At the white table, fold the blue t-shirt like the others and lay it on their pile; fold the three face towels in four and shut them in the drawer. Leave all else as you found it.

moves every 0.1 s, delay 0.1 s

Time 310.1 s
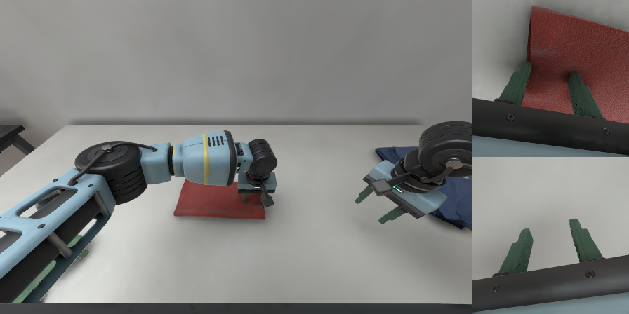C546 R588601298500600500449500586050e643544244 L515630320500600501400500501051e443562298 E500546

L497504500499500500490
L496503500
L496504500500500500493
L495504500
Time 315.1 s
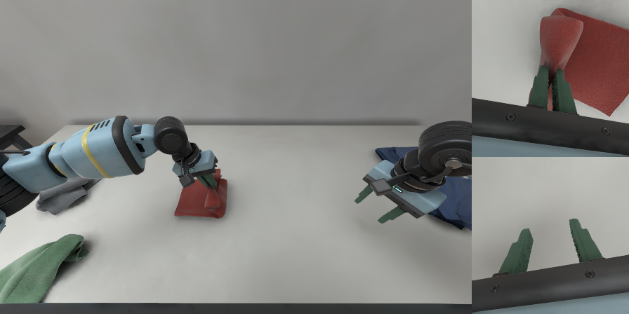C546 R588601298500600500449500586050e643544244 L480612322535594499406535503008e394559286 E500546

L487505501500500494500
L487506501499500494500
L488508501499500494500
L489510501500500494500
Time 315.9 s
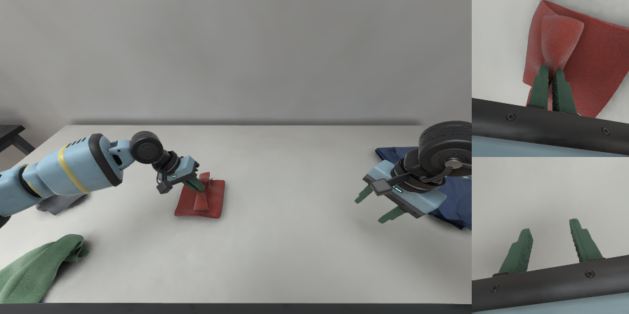C546 R588601298500600500449500586050e643544244 L471619323550586499414550502008e383566276 E500546

L492510500500500496500
L494510500500500497500
L495509500500500497500
L496509500
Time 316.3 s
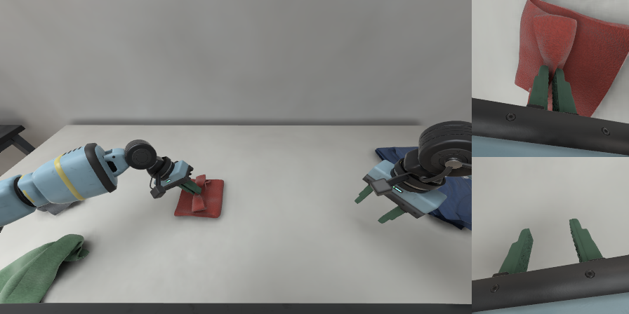C546 R588601298500600500449500586050e643544244 L467623323556583498417556502008e380569272 E500546

L498505500
L499502500
hold
hold
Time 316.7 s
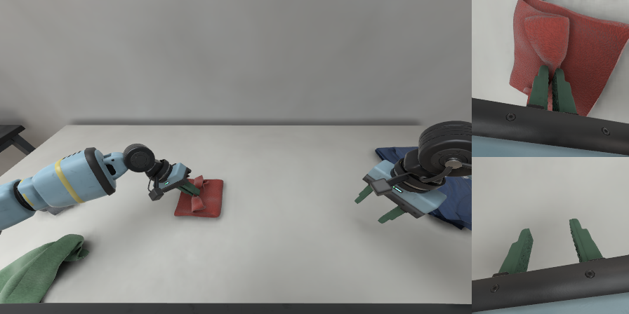C546 R588601298500600500449500586050e643544244 L466625323557582499418557503008e380570271 E500546

L500500500500500500506
L500499500500500500519
hold
hold
L498500500500500506500
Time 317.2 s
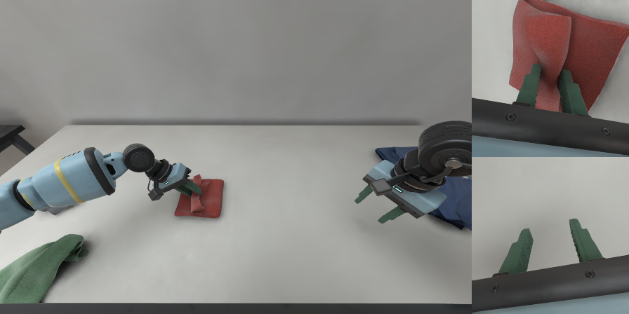C546 R588601298500600500449500586050e643544244 L466625323557582498418557502027e380570271 E500546

L495501500500500512500e505488510
L494501500501500514500
L493502500501500515500
L493502501500500515500
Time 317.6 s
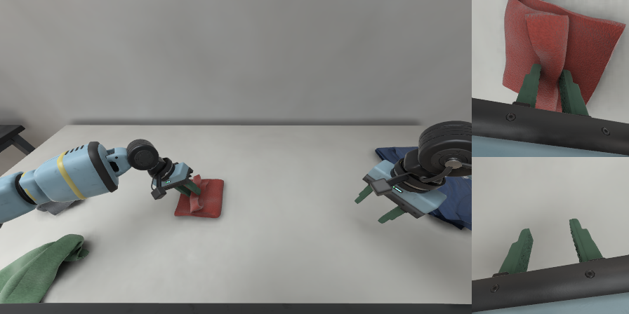C546 R588601298500600500449500586050e643544244 L464625323545589499411545503027e381566274 E500546

L493502501500500515500
L490502500500500515500
L488502500501500516497
L487503500501500515490
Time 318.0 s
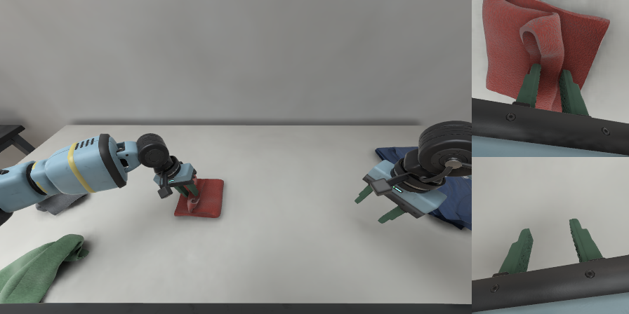C546 R588601298500600500449500586050e643544244 L461626323525597499403525503027e385563279 E500546

L488503500500500514500
L487502501500500510509
L487501501500500505500
L486501500500500503500
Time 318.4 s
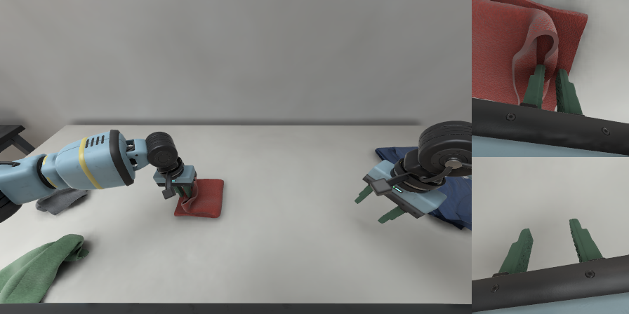C546 R588601298500600500449500586050e643544244 L455627323505600500400505503021e389561282 E500546

L486500500500500503500e494495497
L487500500e494494497
L487499500500500502507
L488492500500499502500
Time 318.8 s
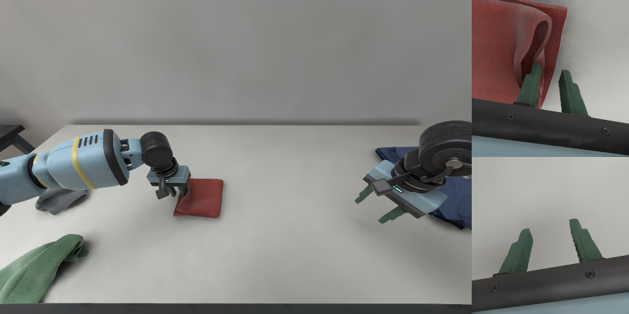C546 R588601298500600500449500586050e643544244 L449627323502600500400502503026e386559280 E500546

L491485500500498501507
L492480500500497500500
L491480499500498500503
L486483493500499500500
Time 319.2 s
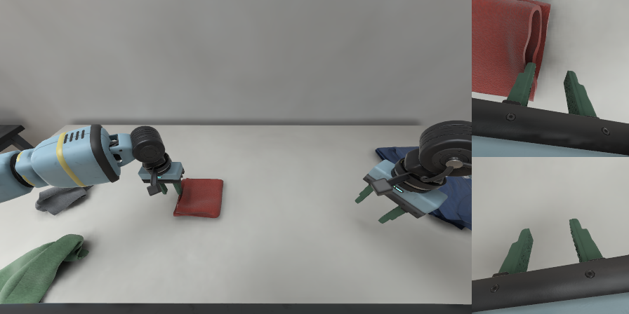C546 R588601298500600500449500586050e643544244 L445621323500600500400500500040e383556278 E500546

L481485487
L478486485
L478485484500500500505
L478486484
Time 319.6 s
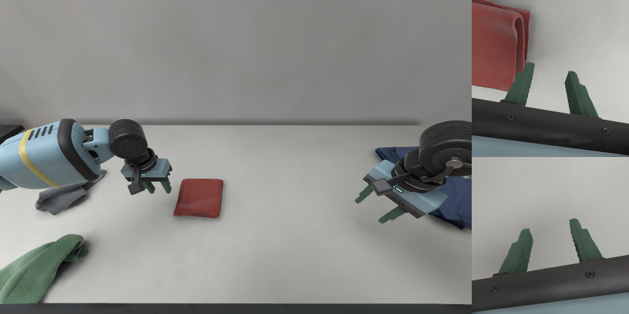C546 R588601298500600500449500586050e643544244 L438615319500600500400500499043e377553272 E500546

L478486485
L478485485
L480486485
L487492490
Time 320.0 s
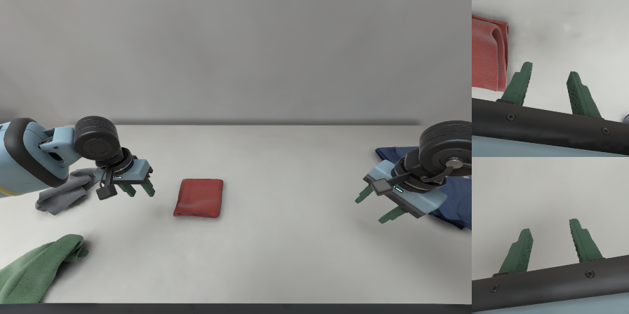C546 R588601298500600500449500586050e643544244 L427607311500600501400500499048e367550260 E500546

L496498497499500500503
L500500500
hold
hold
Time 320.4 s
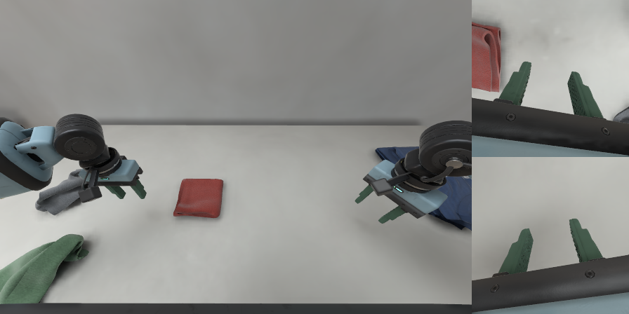C546 R588601298500600500449500586050e643544244 L425606309500600500400500499051e367549259 E500546

hold
hold
B499502500
B498506500
B498509500
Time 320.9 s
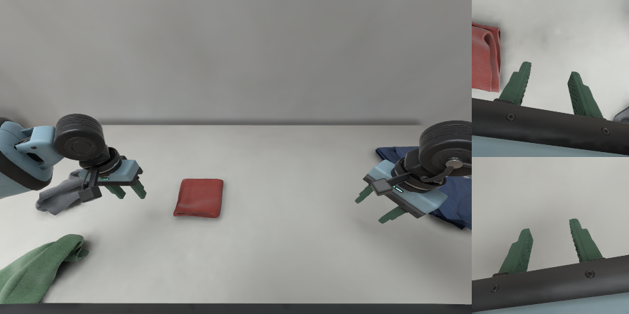C546 R588601298500600500449500586050e642544244 L425606309500600500400500499051e366549259 E500546

B497511500
B496514500
B495517500
B495519500
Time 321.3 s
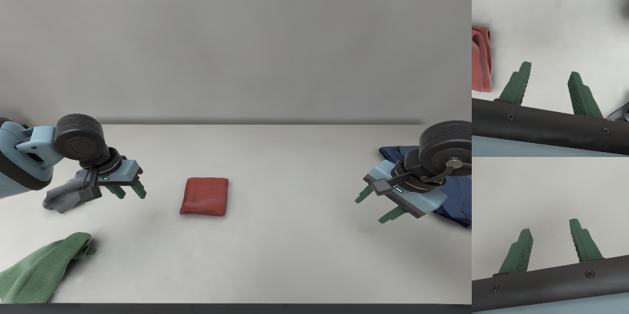C546 R588601298500600500449500586050e643544244 L425606309500600500400500499051e367549260 E500546

B494521500
B493524500
B493527500
B492528500
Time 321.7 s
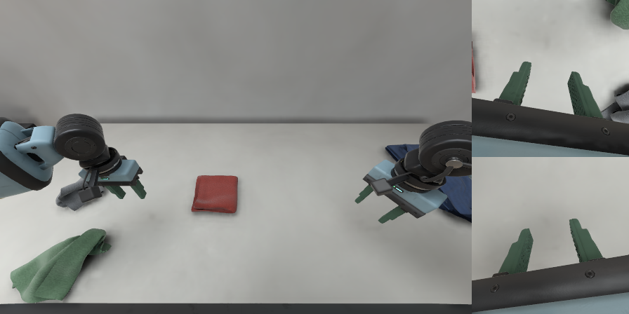C546 R588601298500600500449500586050e644544244 L425606309500600500400500499051e368549260 E500546

B492530500
B491532500
B491534500
B490535500
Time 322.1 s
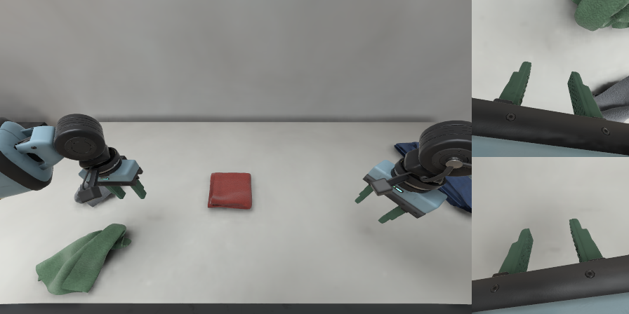C546 R588601298500600500449500586050e644544245 L425606309500600500400500499051e368549260 E500546

B490537500
B489538500
B489538500
B489539500
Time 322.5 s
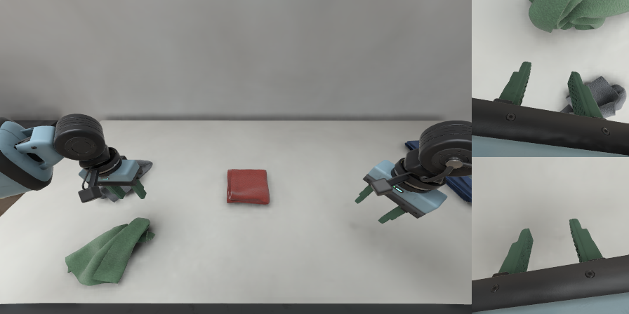C546 R588601298500600500449500586050e645544245 L425606309500600500400500499051e369549260 E500546

B489540500
B489540500
B489540500
B489540500
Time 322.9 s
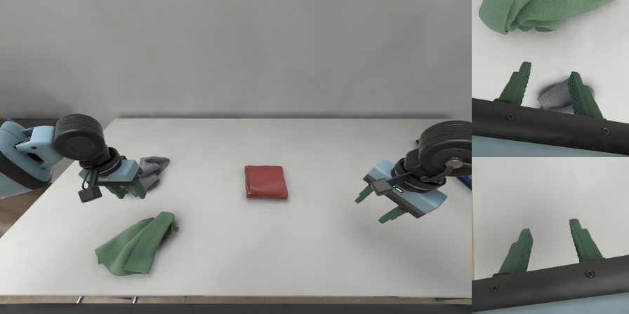C546 R588601298500600500449500586050e645544245 L425606309500600500400500499051e369549260 E500546

B489540500
B489539500
B489539500
B490538500
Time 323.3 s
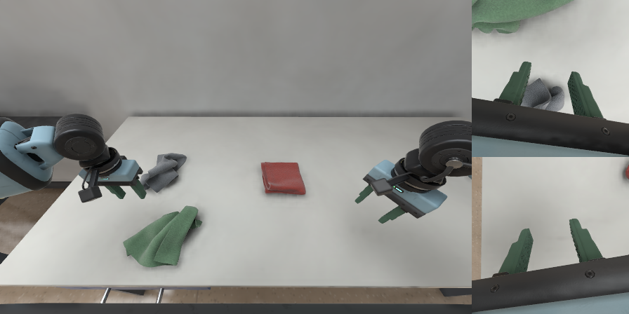C546 R588601298500600500449500586050e645544245 L425606309500600500400500499051e369549260 E500546

B490537500
B490535501
B490534501
B491532500
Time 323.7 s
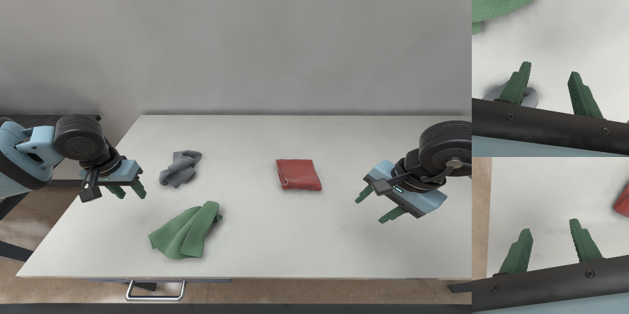C546 R588601298500600500449500586050e645544244 L425606309500600500400500499051e369549260 E500546

B492530499
B492528500
B493527500
B493525500
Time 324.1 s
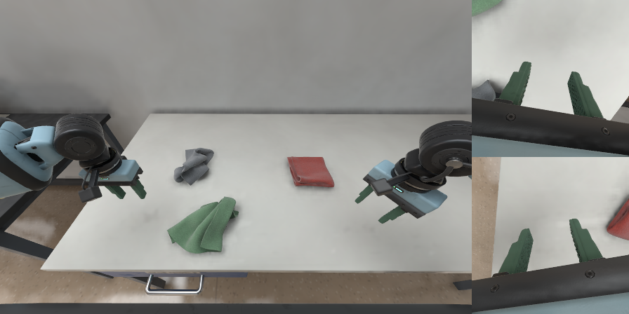C546 R588601298500600500449500586050e644544244 L425606309500600500400500499051e368549260 E500546

B494522500
B494519500
B495517500
B496514500
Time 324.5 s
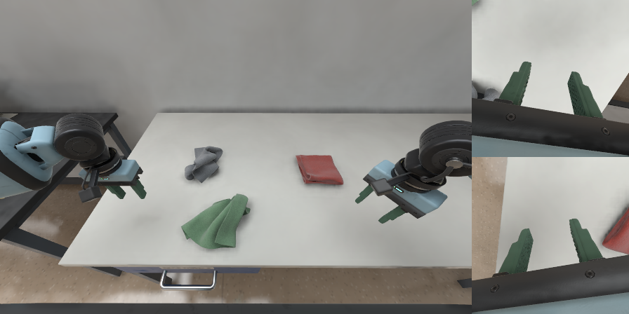C546 R588601298500600500449500586050e644544244 L425606309500600500400500499051e368549260 E500546

B497511500
B498509500
B499506500
hold
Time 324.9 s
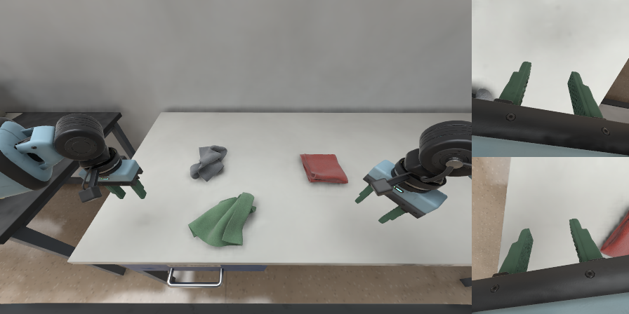C546 R588601298500600500449500586050e643544244 L425606309500600500400500499051e367549260 E500546

hold
hold
hold
hold
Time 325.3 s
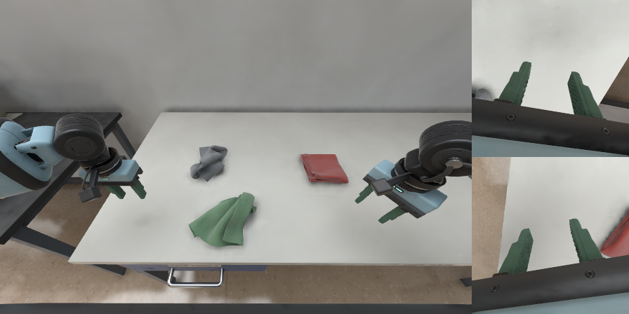C546 R588601298500600500449500586050e643544244 L425606309500600500400500499051e367549259 E500546

R497500500500501500500
R487501499500508500500
R476502498500515500500
R470503498500519500500
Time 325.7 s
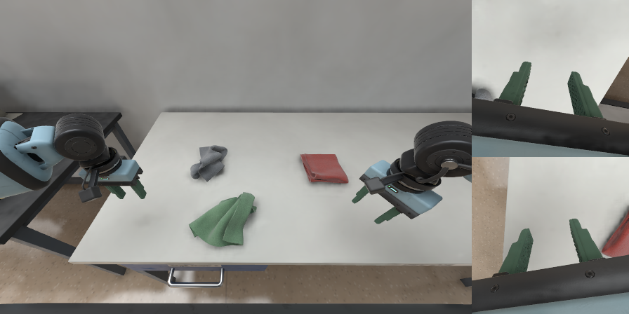C546 R584601298500600500456500590050e642544246 L425606309500600500400500499051e367549260 E500546

R468503498500520500500
R469503497500519500500
R470503497500519500500
R469503498500520500500e484498527
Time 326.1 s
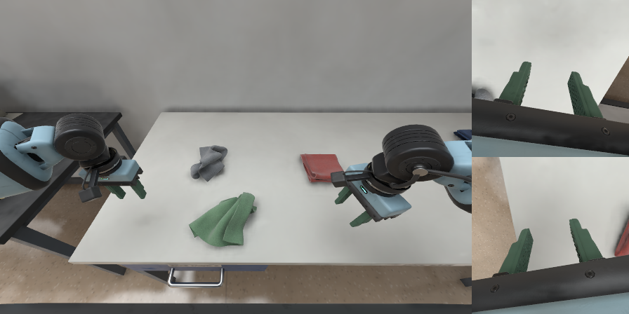C546 R571603297500600501483500599050e638544256 L425606309500600500400500499051e367549259 E500546

R469503498499520501500e483498526
R469503498500520501500e481499526
R469503498500519500503
R469503498500519500500
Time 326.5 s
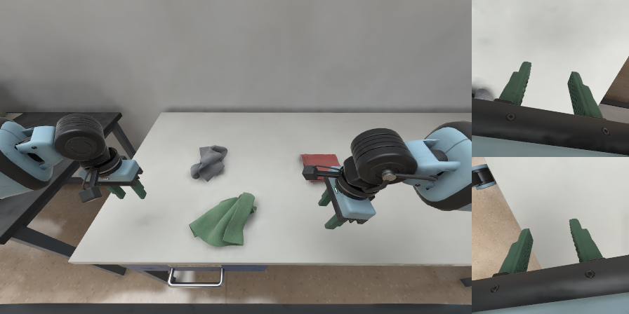C546 R557604296500600500513500599051e630544267 L425606309500600500400500499051e367549259 E500546

R469502498500520500500
R469503498500520501500
R469503498500519501500
R470503497500519500500
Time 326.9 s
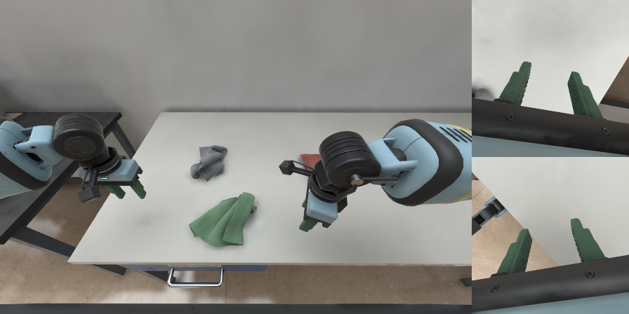C546 R544605295500600500541500591053e621545278 L425606309500600500400500499051e367549259 E500546

R469503497500520500500
R469503498500520500500e472500520
R469502498500520500500
R469502498500519500500
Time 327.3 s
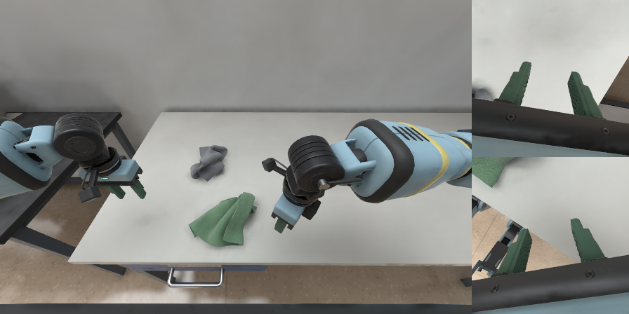C546 R531606294501600500565499576053e609546287 L425606309500600500400500499051e367549259 E500546

R469503498500519501503
R469503498500519501500
R469503498500520500500
R469503498500520500500
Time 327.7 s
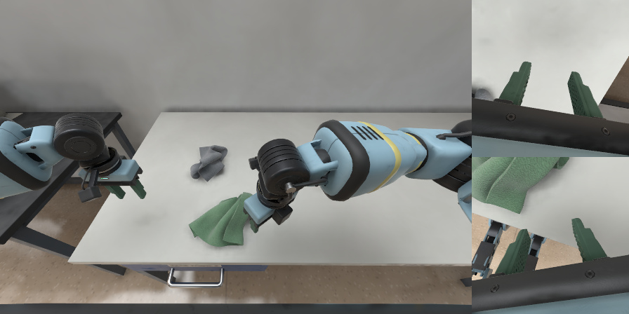C546 R517607293500600500584500554056e596547294 L425606309500600500400500499051e367549259 E500546

R470504498500519500500
R474509498500516500500
R478514499500513500500e478507505
R480517500500512501500e481508503
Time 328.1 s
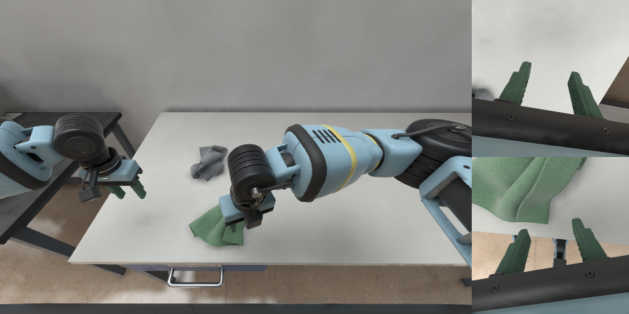C546 R505610292501600500595499531056e583550298 L425606309500600500400500499051e367549259 E500546

R481517500500512501500
R481518500500512500500
R482516500500510500500
R488510500500506500500
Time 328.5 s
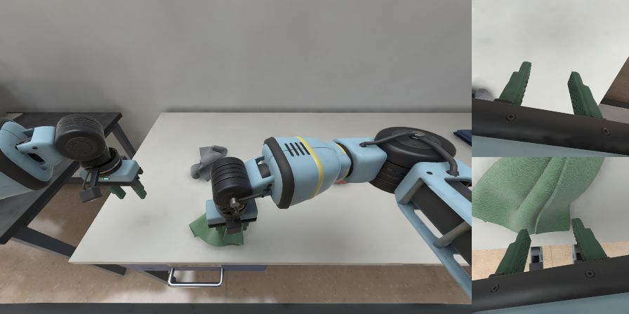C546 R497618292501600500599499513056e574554299 L425606309500600500400500499051e367549260 E500546

hold
hold
hold
hold
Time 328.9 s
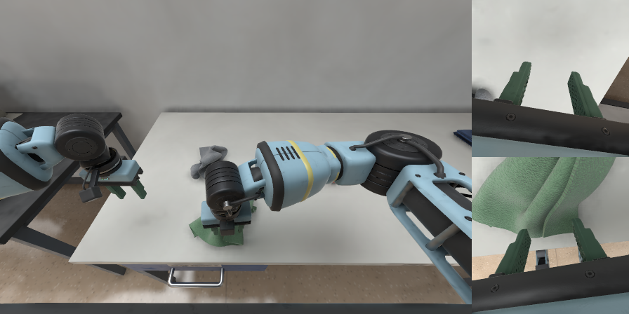C546 R495620292500600500600500510056e571556299 L425606309500600500400500499051e367549260 E500546

hold
R499500499500501495495
R498501498501502489491
R496501497501502486500
R497502497501502485495
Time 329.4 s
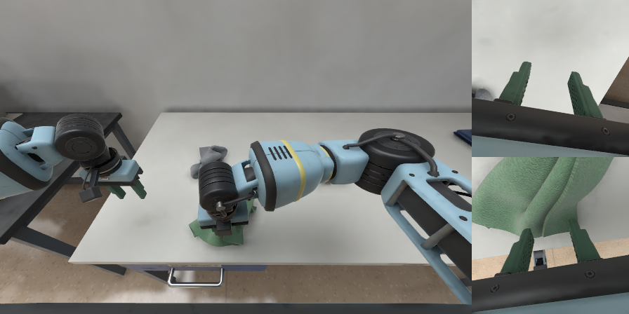C546 R495620292508600501599492508047e566555300 L425606309500600500400500499051e367549260 E500546

R497501497500502486500
R497501497500503486496
R497501497501503486500
R497501497501502486496e467492495
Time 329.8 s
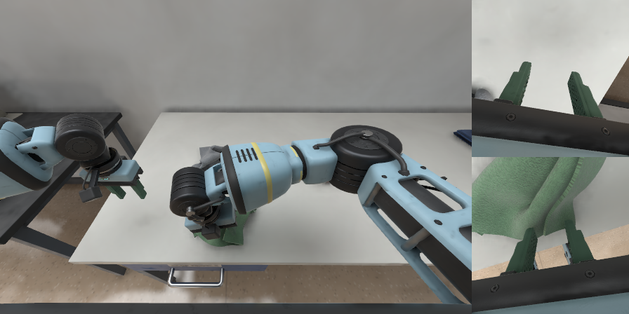C546 R493621291529596500596471505038e553554299 L425606309500600500400500499051e367549260 E500546

R497500497501502486500
R497500498501502487500
R500505498500501492500
R503511499500500497500
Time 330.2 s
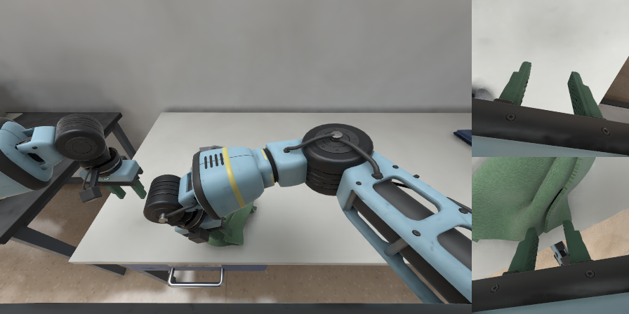C546 R492621289548588501588452501034e540552297 L425606309500600500400500499051e367549260 E500546

R505513500
R505512500
R505508500
R505503501
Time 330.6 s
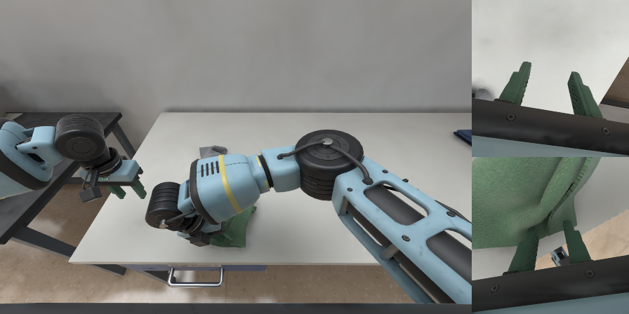C546 R494626289550587501587450501034e539555296 L425606309500600500400500499051e367549260 E500546

R506501501
R506500500500500500493
R505501500
R503501500500500500493
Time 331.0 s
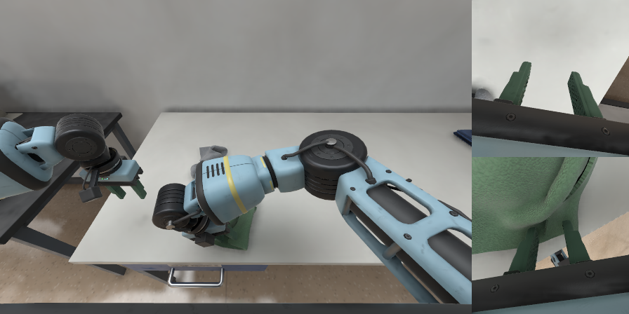C546 R496627289550587501587450501027e542555297 L425606309500600500400500499051e367549260 E500546

R503501500
R503500500500500500480
R503500500
R502500500
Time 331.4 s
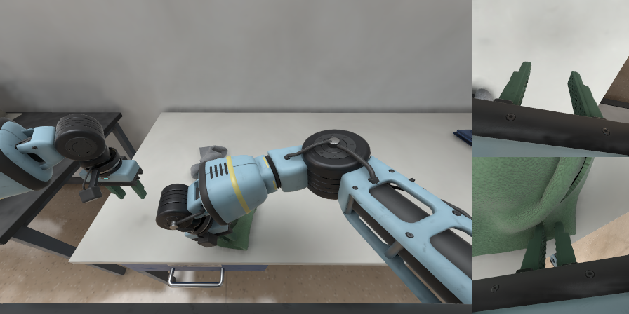C546 R498627289550587501587450501006e543555297 L425606309500600500400500499051e367549260 E500546

R501500500
hold
hold
R501494500500500502500
R503488500500500505500
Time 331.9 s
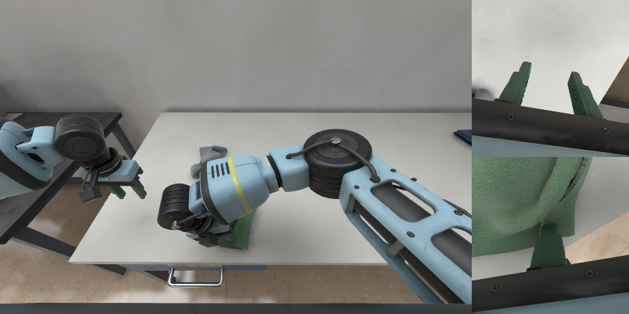C546 R498627289550587501587450501000e543555297 L425606309500600500400500499051e367549260 E500546

R504485500500500506500
R503485500500500506500
R503485500500500506500
R503486500500500506500
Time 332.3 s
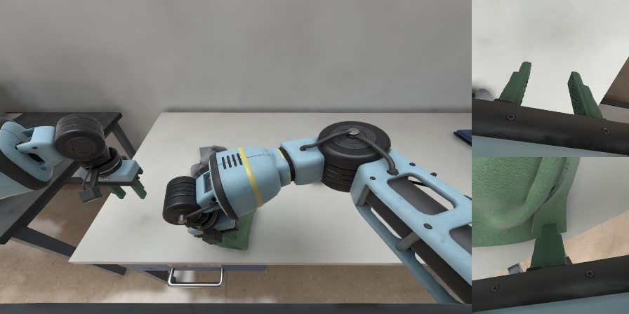C546 R499621289543590501590457501000e549551299 L425606309500600500400500499051e367549260 E500546

R503486500500500505500
R503486500500500505500
R502492500
hold
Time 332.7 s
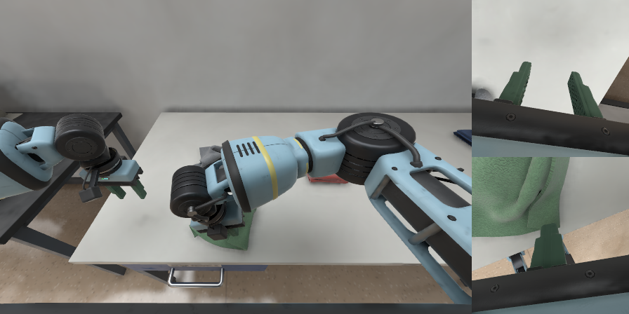C546 R501615289535594501594465501000e556548300 L425606309500600500400500499051e367549260 E500546

R500500500
hold
R500500500500501501511
R500503500500503504500
R500507499500505507515
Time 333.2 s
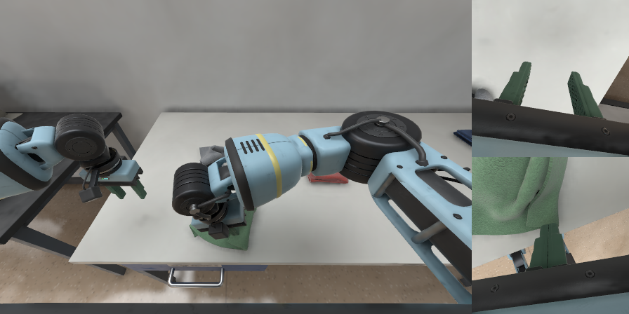C546 R501614289534594501594466501006e557548300 L425606309500600500400500499051e367549260 E500546

R499508499501506509500
R499507499501506510511
R500507499501506510500
R500508499501506510511
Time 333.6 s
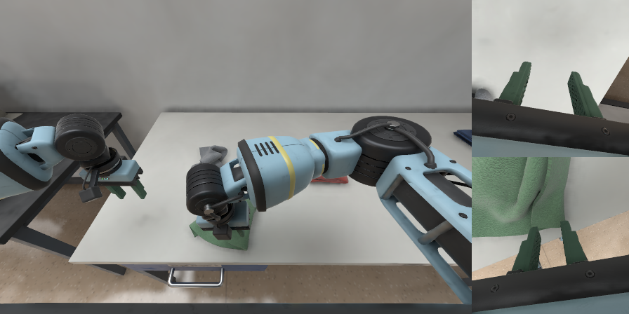C546 R500617289522597499597478493032e563550300 L425606309500600500400500499051e367549259 E500546

R500508499501506509500
R499507499501506509511
R499507499501506509500
R500507500501506509500
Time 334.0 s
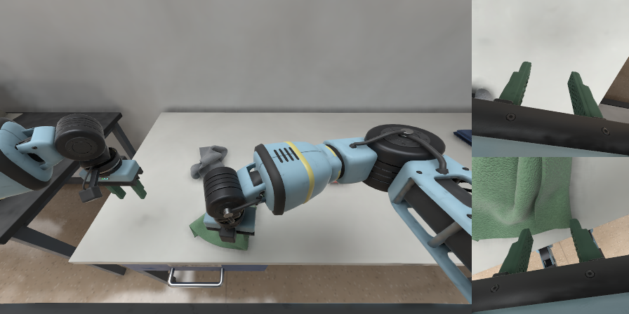C546 R500621288507600500598493482054e573555299 L425606309500600500400500499051e367549260 E500546

hold
R500501500500501502500
hold
hold
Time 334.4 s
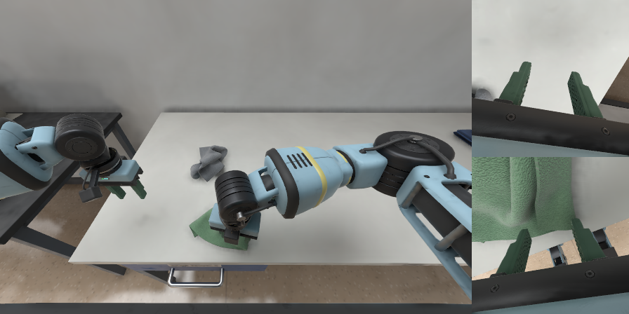C546 R500622288500600500598500479054e576556299 L425606309500600500400500499051e367549259 E500546

R500508500
R500516500e498506500
R500519500
R500517500
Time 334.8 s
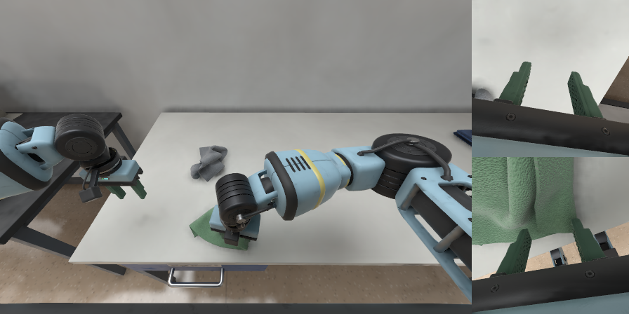C546 R500626288500600500598500479054e575558299 L425606309500600500400500499051e367549259 E500546

R500511500
R500504500
hold
hold
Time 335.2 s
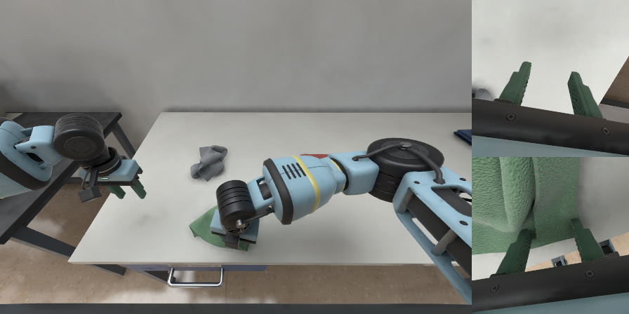C546 R500630288500600500598500479054e575560298 L425606309500600500400500499051e367549259 E500546

R501501500500500500494
R503501500500500500490
R503501499
R503501499500500500494
R504501499
